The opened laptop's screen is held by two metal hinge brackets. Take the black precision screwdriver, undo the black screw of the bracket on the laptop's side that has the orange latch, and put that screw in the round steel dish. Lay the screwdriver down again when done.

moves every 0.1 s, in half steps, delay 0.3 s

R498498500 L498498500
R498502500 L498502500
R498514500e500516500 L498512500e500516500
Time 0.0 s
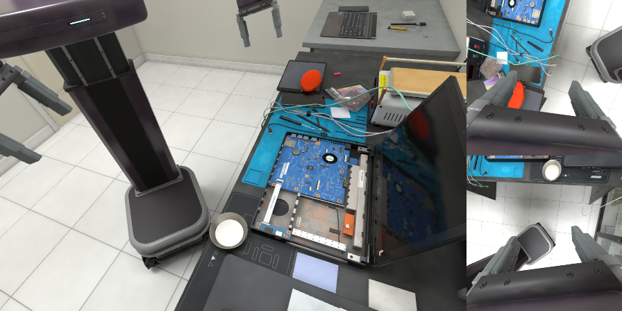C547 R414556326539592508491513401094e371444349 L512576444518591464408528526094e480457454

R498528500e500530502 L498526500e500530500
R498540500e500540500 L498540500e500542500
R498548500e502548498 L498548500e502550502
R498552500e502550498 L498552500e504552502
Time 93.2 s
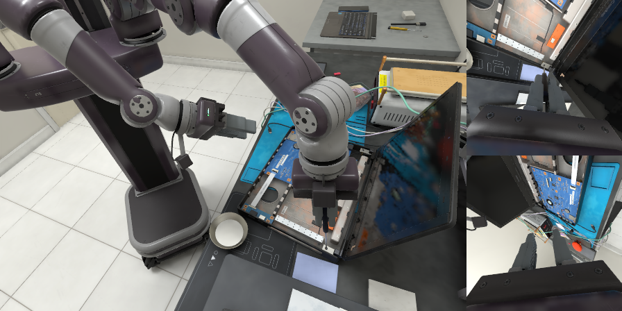C547 R497586353585549520448573543031e401512362 L530604307515597482599484498011e479523366

L494506504487390521500
L494506506485392521500
L496506506485392521500
L494506506485390521500
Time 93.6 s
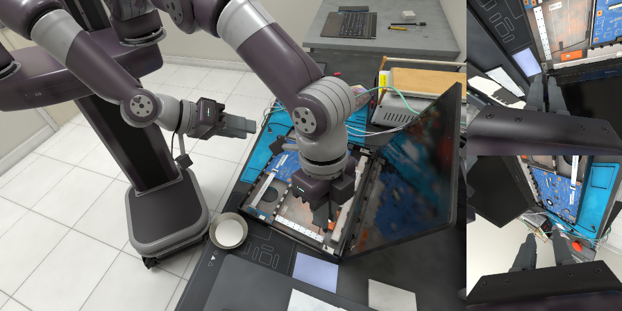C547 R497586353585549520448573543031e401512362 L530604307515597483570502571011e479523366

L492506503487390519500
L494506504487390521500
L496506506485394521500
L496506506485392521500
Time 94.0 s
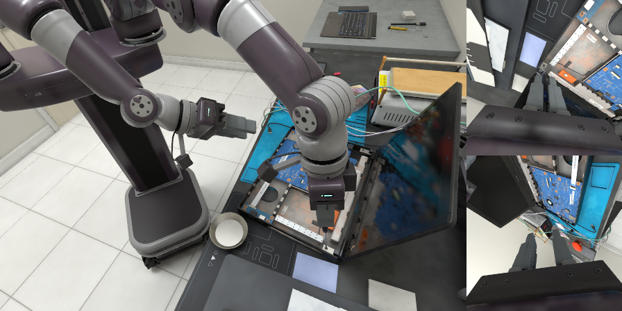C547 R497586353585549520448573543031e401512362 L530604307516597483495518598011e478522366

L492508505485390519500
L494508504487392519500
L494506504487392521500
L494506504485392521500
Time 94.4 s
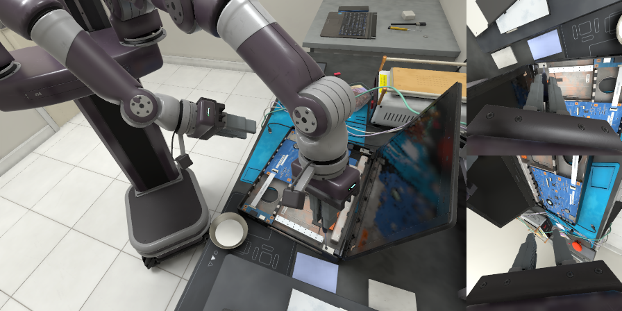C547 R497586353585549520448573543031e401512362 L530604307515597482423523560011e479522366

L494506504487400519500
L496504504493436513500
L496504504498476506500
L496502504
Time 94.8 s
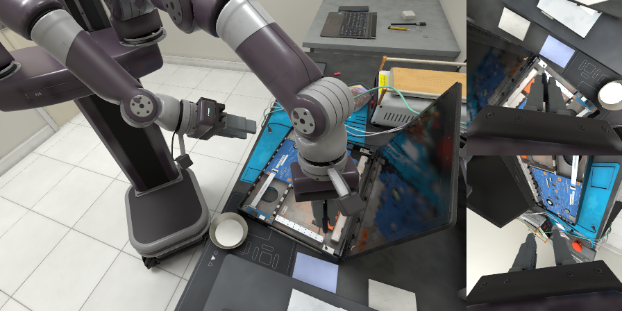C547 R497586353585549520448573543031e401512362 L530604307515597482402513486011e478523366

hold
hold
L494484506
L493468509502506500500
L492470505507544491500
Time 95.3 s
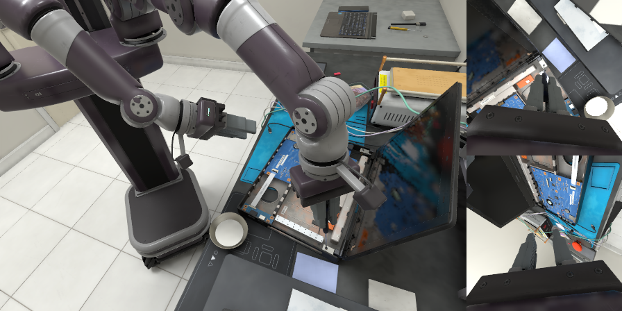C547 R497586353585549520448573543031e401512362 L530604306515597483404510476011e479523366

L494486502513586485500
L496496504515602483500
L496498504515606481500
L496498500517606481500
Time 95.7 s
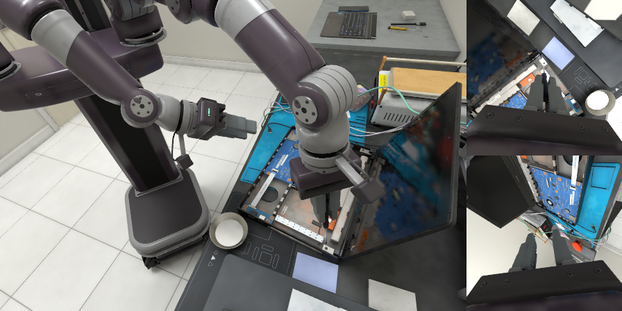C547 R497586353585549520448573543031e401512362 L530600307515597483401515499011e478518366

L496496500517606481500
L498496504515606481500
L500496504515606483500
L500496500517606483500
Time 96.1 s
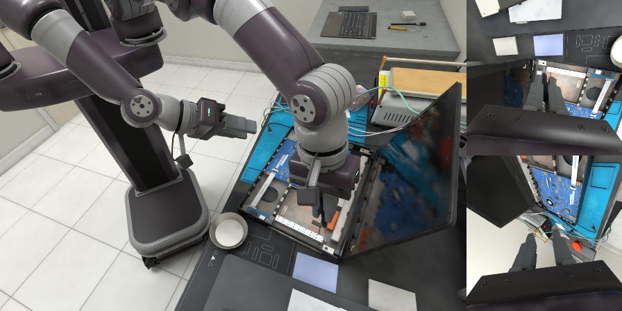C547 R497586353585549520448573543031e401512362 L530600307515598484434522572011e478518366

L496498502517608481500
L496498502515608481500
L498496502515608481500
L498498504515606481500
